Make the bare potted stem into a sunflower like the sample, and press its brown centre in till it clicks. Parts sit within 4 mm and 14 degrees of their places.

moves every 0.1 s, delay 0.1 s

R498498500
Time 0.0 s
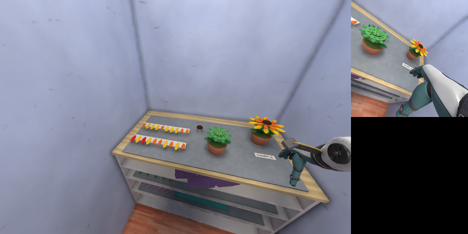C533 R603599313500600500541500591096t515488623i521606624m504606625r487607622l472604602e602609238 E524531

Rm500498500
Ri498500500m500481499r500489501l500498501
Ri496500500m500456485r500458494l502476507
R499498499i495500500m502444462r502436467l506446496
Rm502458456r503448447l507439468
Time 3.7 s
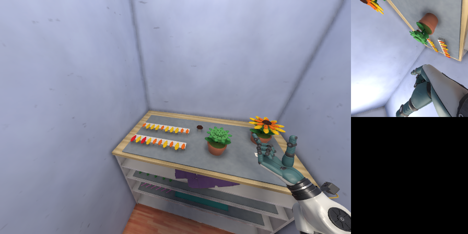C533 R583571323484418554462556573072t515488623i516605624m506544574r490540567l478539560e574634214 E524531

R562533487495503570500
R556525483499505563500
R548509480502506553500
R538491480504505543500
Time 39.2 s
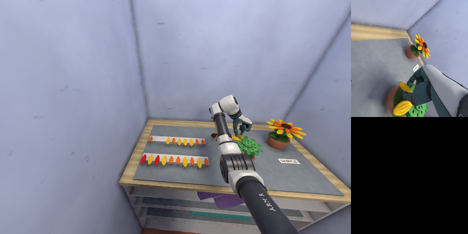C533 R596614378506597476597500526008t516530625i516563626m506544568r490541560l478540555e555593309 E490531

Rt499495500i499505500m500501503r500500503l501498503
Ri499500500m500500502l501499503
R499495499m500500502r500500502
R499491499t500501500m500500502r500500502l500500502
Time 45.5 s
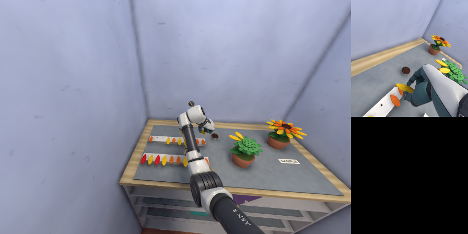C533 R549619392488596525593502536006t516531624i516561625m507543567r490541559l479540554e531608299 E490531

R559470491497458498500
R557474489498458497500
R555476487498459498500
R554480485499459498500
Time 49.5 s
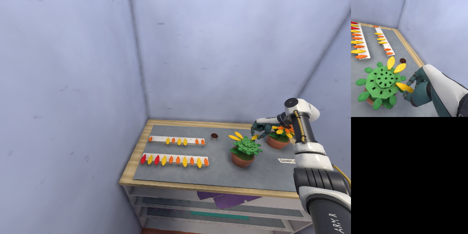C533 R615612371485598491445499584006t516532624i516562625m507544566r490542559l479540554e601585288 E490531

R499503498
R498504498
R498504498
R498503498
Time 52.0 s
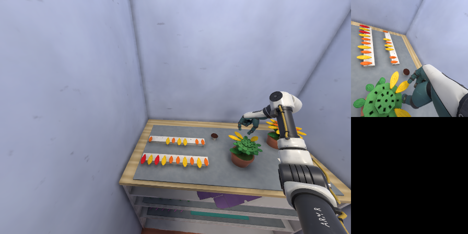C533 R596605376493600494431499572019t515524625i516571626m507544574r491540565l479539559e593588295 E490531

R424512514506481495500
R425515514507482496500
R426518514507483496500
R427520513507483497500
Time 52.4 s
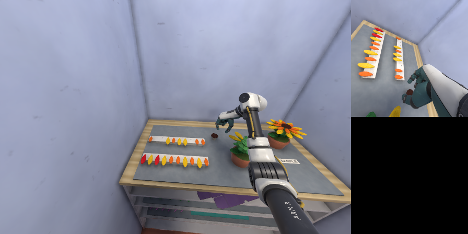C533 R571609382499600500416500555019t515524625i516571626m507544574r491540566l479539559e575595302 E490531

R428522512506483497500
R429524512506484497500
R431525511507485498500
R437525509507487498500
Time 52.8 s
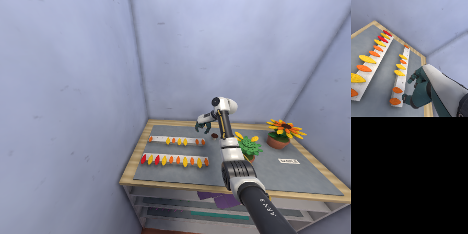C533 R540619388503599510405500531019t515524625i516571626m507544574r491540566l479539559e554599306 E490531

R445524508506488499500
R453522506505490499500
R462520505504492499500
R471518503503494499500
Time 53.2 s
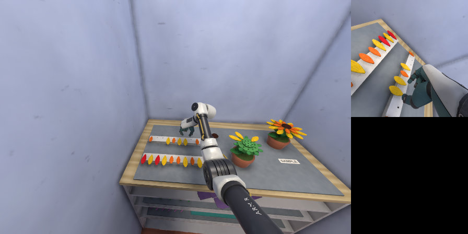C533 R518629392502598518401500515019t515524625i516571626m507544574r491540566l479539559e539598306 E490531

R481515502502496500500
R490512500
R497506500
R499502499
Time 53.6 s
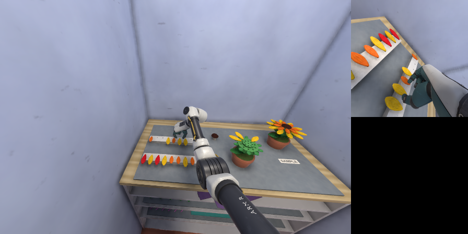C533 R509636394502598521400500509019t515524625i516571626m507544574r491540566l479539559e534597307 E490531

hold
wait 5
R500499499
hold
hold
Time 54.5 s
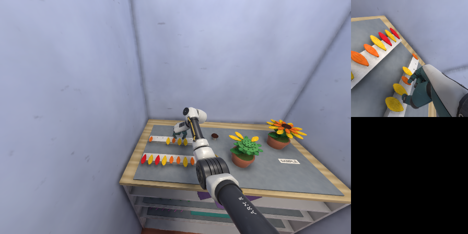C533 R509637394502598521400500509019t515524625i516571626m507544574r491540566l479539559e534597307 E490531

hold
R500502498t500504499i500497499
R501506498t500507499i500494499m500500497r500501498l500500498
R500510497500501499500t500503499i500498499m499500500r500501500l499500500
R500510498t500504499i500496499m500500498r499501498l500500498
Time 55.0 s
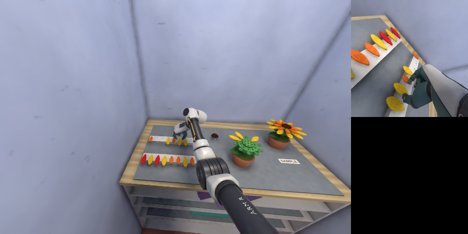C533 R509639394502598521400500509014t515527624i516568625m507544574r491540566l479539559e534597306 E490531

R499510498t499497501i499502501m500500502r499500501l500500501
R499508499
R499506499t500496501
R499503498
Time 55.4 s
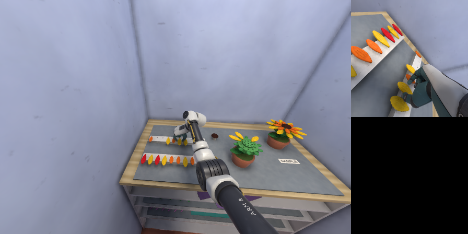C533 R510643394503598521400501510014t515527624i515568625m507543574r490540565l478539559e534598306 E490531

hold
hold
R499499499
Rt500507500i500493500
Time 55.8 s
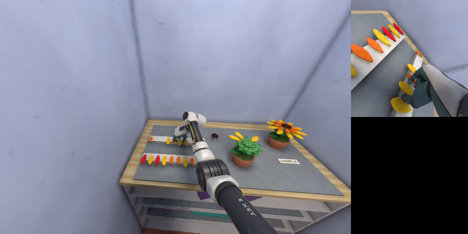C533 R509644394503598521400501510016t515525625i515569626m507543574r490540566l478539559e534598306 E490531

hold
Rt500507500i501493500
Ri501494499
Rt500505498i501492498m500500499r500500499
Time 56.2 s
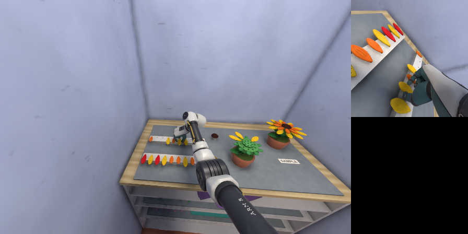C533 R509644394502598521400500510009t515530625i515565626m507543574r490540566l478539559e534598306 E490531

Rt500506498i501491498m500500497r500500497l501500498
Rt500508498i501490498
Rm500500497r500500497l501500497
R500498498m500500497r500500497
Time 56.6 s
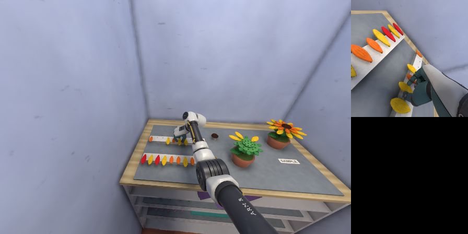C533 R509644394502598521400500510008t515531624i515564626m507544572r490540564l479539558e534598306 E490531

R500495498t501507498m500500497l500500498
R500491499
R499485499i501493498m500500497r500501498l500501498
R499482498
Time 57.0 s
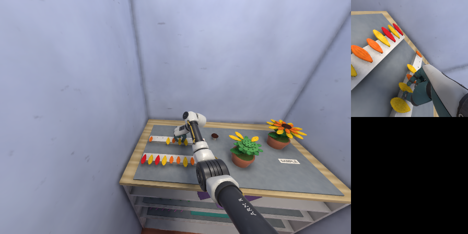C533 R509644394503598521400501510007t515531625i515562626m507544569r490540561l479539555e534598306 E490531

R499481498
R500481498
R502479498500502500500
R506478497500504500500
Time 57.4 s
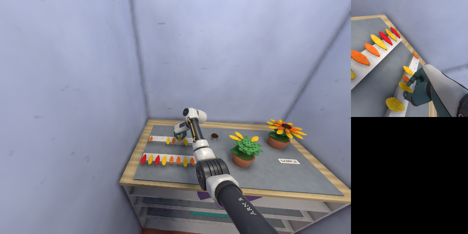C533 R510637394503598521400501510006t515532624i515562626m507544567r490541560l478540554e534598306 E490531

R515475495500509500500
R525471492499513501500
R536466488498520501500
R545464485498525501500
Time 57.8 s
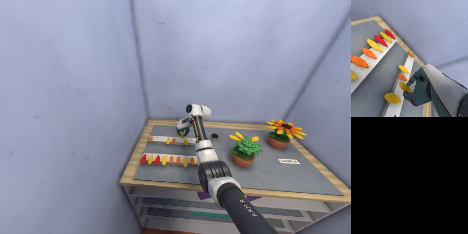C533 R514629393504598520402501518005t515532624i515561626m507544567r490541560l478540554e537601305 E490531

R553463482498530501500
R558464480497533501500
R561465477497536502500
R561468475497537502500
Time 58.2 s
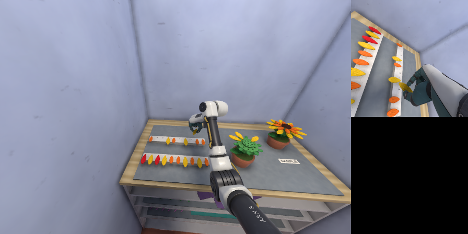C533 R535614386509598515417500556005t515532624i515561626m507544567r490541560l478540554e548607301 E490531

R561473472498538503500
R559477471498538503500
R556482471498536503500
R551487472498533503500
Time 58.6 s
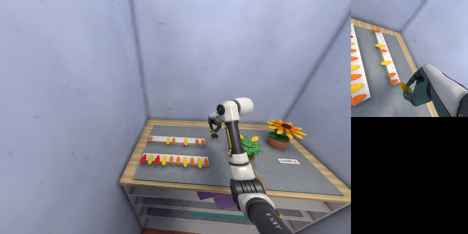C533 R559604375511599507455499589005t515532624i515561626m507544567r490541560l478540554e566610295 E490531

R543493475499530503500
R535498477499525502500
R526504482499520501500
R518509486499514501500
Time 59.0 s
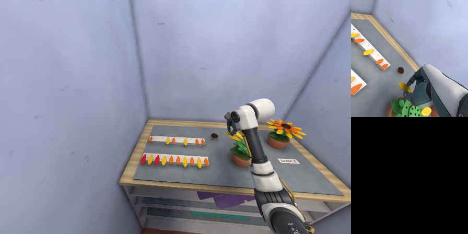C533 R577601366508600501494499600005t515532624i515561626m507544567r490541560l478540554e583610287 E490531

R509510492500508501500
R503508496500503500500
R500504499
hold
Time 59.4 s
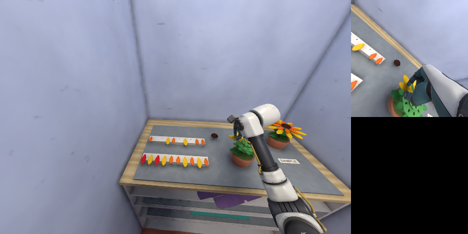C533 R582605362507600500507500600005t515532624i515561626m507544567r490541560l478540554e589610281 E490531

hold
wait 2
R499499499
R499501500500501500500
R499504500500502500500
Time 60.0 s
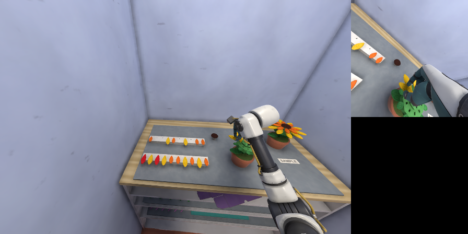C533 R582606362507600499507500600005t515532624i515561626m507544567r490541560l478540554e589611280 E490531

R498505500500502500500t502506499r500501499
R498505499
R499504499500501500500
R499504499
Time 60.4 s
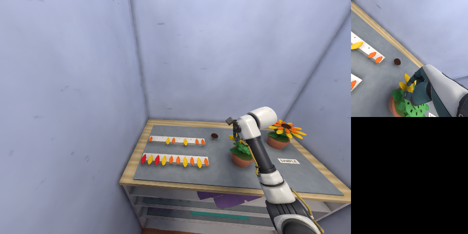C533 R582608362507600499509500600005t516532624i515561626m507544567r490542559l478540554e588612280 E490531

R499504499
R499505499t500505498i501495498l500501500
R499505499t500504499
R499504499m500500501r500500501l500500501
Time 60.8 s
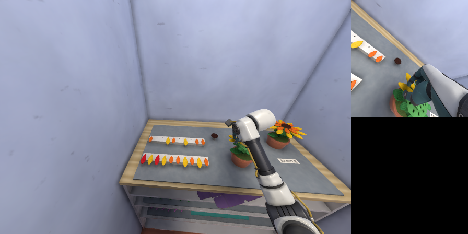C533 R582610362507600499510500599005t517532625i515561626m507544567r490542559l478540554e588613279 E490531

R499503499i500496499
R499504499
R499504499
R499504499
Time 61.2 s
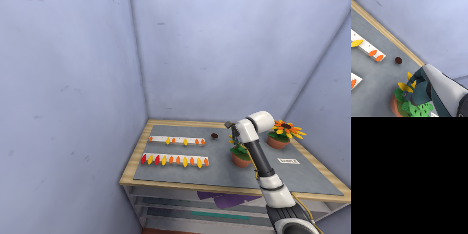C533 R582613363507600499510500599006t516532625i515561625m507544567r490542560l478540555e588614277 E490531

hold
hold
hold
hold
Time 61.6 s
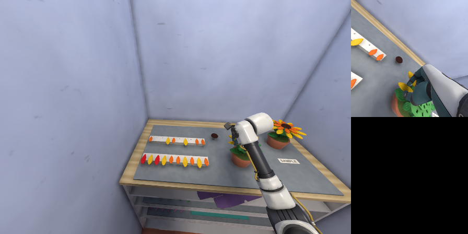C533 R582614363507600499510500599006t516532625i515562626m507544568r490542560l478540555e588615277 E490531

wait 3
Rt500503499i501497499
Rt500501500i500499500
Rt500498500i500502500
Rt500496500i499504500
Rt500493500i500506500m500500501r500500501
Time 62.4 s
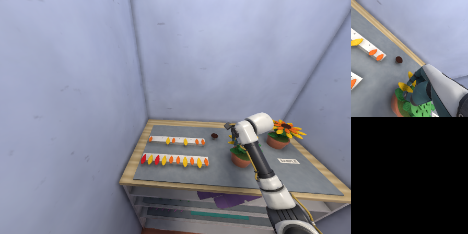C533 R582614363507600499510500599007t516531625i515563626m507544568r490542560l478540555e588615277 E490531

Rt500493500i500507500m500500502r500499503l500499502
Rt499495500r500498503l501499503
Rt499498500i500502500m500500502r500498503l501499503
Rm499500505r500500502l501499502
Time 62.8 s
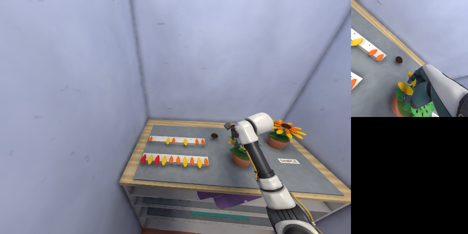C533 R582614363507600499510500599018t516524625i515570626m507544569r490540563l478539557e588615277 E490531

Rr500500502l500500502
R499496499m500500502r500500502
R499492499m500500501
R497487500501499500500
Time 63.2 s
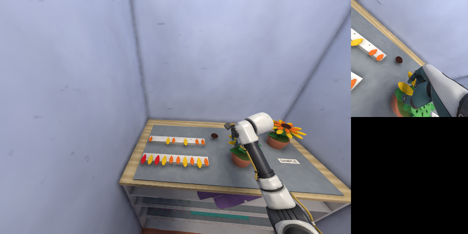C533 R582614363507600499510500599019t515523625i515571626m506544574r490540565l479539559e588615277 E490531

R493482502501497499500
R484482505500493499500
R470488511500487498500
R457497516500481497500
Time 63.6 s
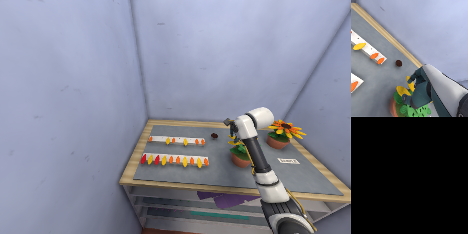C533 R579608364508600500504500600019t515523625i515571626m506543574r490540566l478539559e585613281 E490531

R446505520500475496500
R439510522501471496500
R435514523501469495500
R434515522502468495500
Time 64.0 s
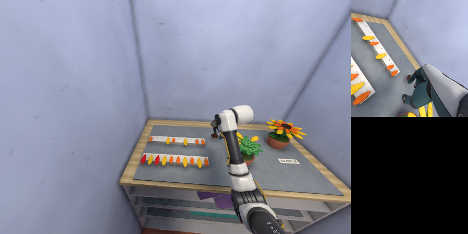C533 R558611372512599504470500595019t515523625i515571626m506543574r490540566l478539559e564616290 E490531

R433516522503468496500
R434517521503468496500
R434518520504468496500
R434518520504468497500
